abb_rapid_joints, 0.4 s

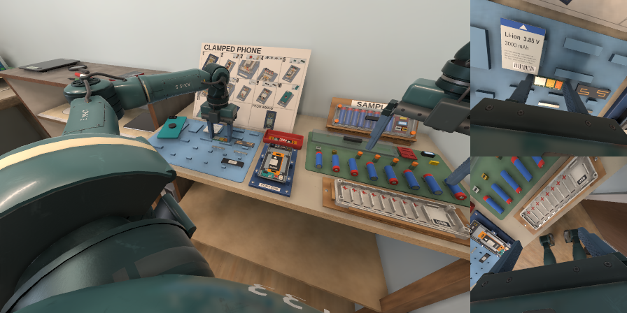R joints 111 3 -91 67 -71 98 -114, 479 38 175, 0 0 -100, 0 -100 0, 110. L joints 93 82 -92 90 -89 90 -143, 415 507 17, 1 -1 -100, 47 -88 1, 58. Torso joints 247. Base. Head 48 40. Camera 86 63 384, 51 57 -64, 74 -67 0
T_ROB_R: MoveAbsJ [111.0,2.7,-90.6,67.0,-70.7,98.4,-114.3], vmax, fine, tool0;
T_ROB_R: g_MoveTo 110.0;
T_ROB_L: MoveAbsJ [92.7,81.8,-92.5,90.2,-89.3,89.8,-143.4], vmax, fine, tool0;
T_ROB_L: g_MoveTo 57.9;
Set_torso [246.7];
Set_base [0.0,0.0,0.0];
Set_head [48.1,40.1];

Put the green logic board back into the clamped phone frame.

T_ROB_L: MoveAbsJ [92.7,81.8,-92.4,90.4,-89.5,89.7,-143.2], vmax, fine, tool0;
T_ROB_L: g_MoveTo 51.9;
Set_base [-0.1,0.0,0.0];
